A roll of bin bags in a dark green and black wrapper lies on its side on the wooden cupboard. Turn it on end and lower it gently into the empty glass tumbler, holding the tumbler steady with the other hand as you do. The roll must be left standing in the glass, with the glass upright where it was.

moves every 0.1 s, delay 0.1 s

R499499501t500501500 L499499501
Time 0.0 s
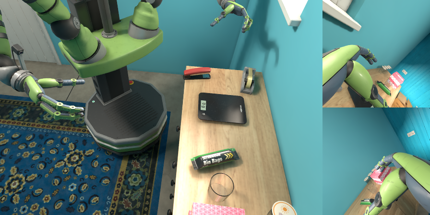C551 R443623359593534515520487403118t515472641i523610644m506610644e369547443 L574635472455528415415515550118t515527641i523390644m506390644e535550565

R505501501500500501500t500506502i500494500m500494500
R513504500500500502500t500511502i500488500m500488500
R526509498500500504500t500511504i500488500m500488500
R539514497500500506500t500507502i500489500m500489500
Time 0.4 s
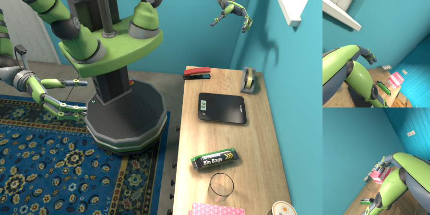C551 R447625358592536515521488403102t515482644i523599644m506600644e370547441 L574635472455528415415515550118t515527641i523390644m506390644e535550565

R551520495500500508500t500503499i500495500m500495500
R560524494500500509500t500502499i500496500m500496500
R566528493500500509500t500499498i500499500
R568529493499500509500t500500502
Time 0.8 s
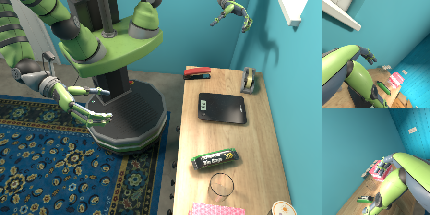C551 R467633356588545516522490403093t515485643i523594644m506594644e375551432 L574635472455528415415515550118t515527641i523390644m506390644e535550565

R567531493499501509500t500503499
R566532493499501510500t500506503i500497500m500499500
R565534494500501510500t500512502i500493500m500496500
R565536494500500510500t500501500i500501500m500501500
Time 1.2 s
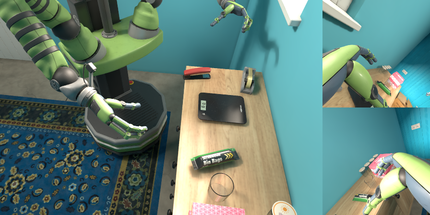C551 R491646353582555515523492403086t515490646i523591644m506592644e387557418 L574635472455528415415515550118t515527641i523390644m506390644e534550565

R564538493500500509500t500498497i500503500m500501500
R563539493499500509500
R561541494499501510500
R560543495499501510500e581521496
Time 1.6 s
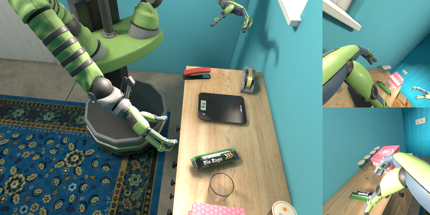C551 R513660351575564516525495403090t515488643i523593644m506593644e408564409 L574635472455528415415515550118t515527641i523390644m506390644e534550565

R558547496499501510500e589523506
R555549497499501511500e592527514
R548548499499501511500e584529518
R540544500499501510500e570530517
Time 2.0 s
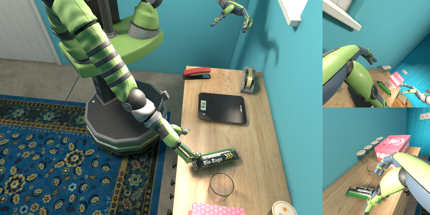C551 R533678350566573516525499403090t515488643i523593644m506593644e437574411 L574635472455528415415515550118t515527641i523390644m506390644e534550565

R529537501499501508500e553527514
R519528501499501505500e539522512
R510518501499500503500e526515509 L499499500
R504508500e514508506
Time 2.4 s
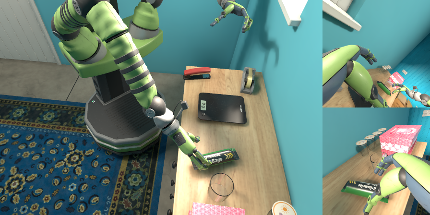C551 R541690351560578516525500403090t515488643i523593644m506593644e452582415 L574635472455528415415515550118t515527641i523390644m506390644e534550565

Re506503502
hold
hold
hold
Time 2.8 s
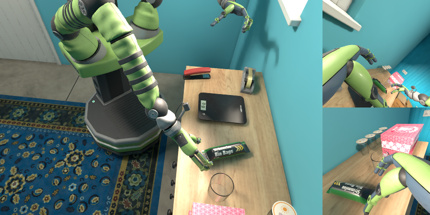C551 R542691351560579515525500403090t515488643i523593644m506593644e454582416 L575635472455528415415515550118t515527641i523390644m506390644e535550565

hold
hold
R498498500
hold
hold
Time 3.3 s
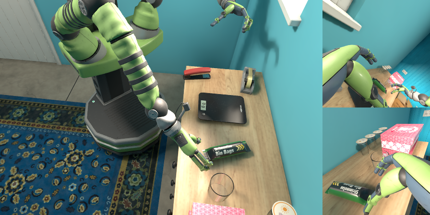C551 R542691351560579515525500403090t515488643i523593644m506593644e454582416 L575635472455528415415515550118t515527641i523390644m506390644e535550565

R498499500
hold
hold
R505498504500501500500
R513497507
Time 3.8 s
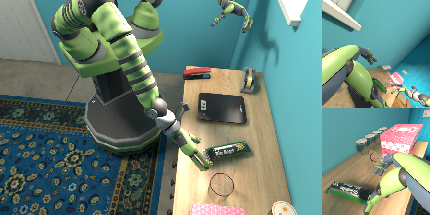C551 R542691351560579515525500403090t515488643i523593644m506593644e454582416 L575635472455528415415515550118t515527641i523390644m506390644e535550565

R523496512501501500500
R529496514502501501500e519507514
R527499514e521509515
R521503511
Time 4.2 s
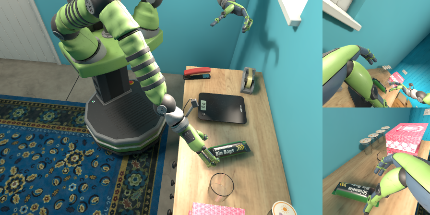C551 R551690355559579516524502403090t515488643i523593644m506593644e460584421 L575635472455528415415515550118t515527641i523390644m506390644e535550565

R511504505
R504502502
hold
hold
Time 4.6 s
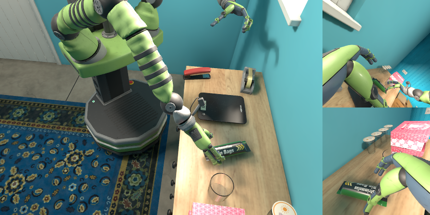C551 R554691356559579516523502403090t515488643i523593644m506593644e463585423 L575635472455528415415515550118t515527641i523390644m506390644e534550565

hold
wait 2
R504506502501500500500t500504500i500495500m500495500
R510514503
R517523505i500495500m500495500
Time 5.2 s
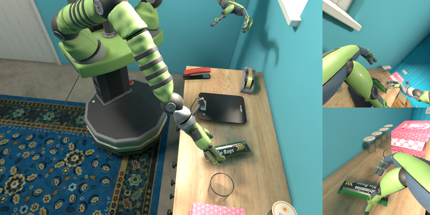C551 R555693357559579517523503403084t515491643i523590644m506590644e464587423 L575635472455528415415515550118t515527641i523390644m506390644e534550565

R520525505t500504501i500495500m500495500
R518524506t500505501i500495500m500495500
R515520505500501499500i500495500m500495500
R510514503t500505501i500495500m500495500
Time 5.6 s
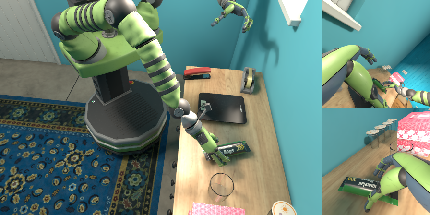C551 R562702359559579517523503403073t515496644i523584644m506584644e470596424 L575635472455528415415515550118t515527641i523390644m506390644e534550565

R507510502t500505501i500495500m500495500
Rt500505501i500495500m500495500
R501502501t500505501i500495500m500495500
Rt499505501i500495500m500495500
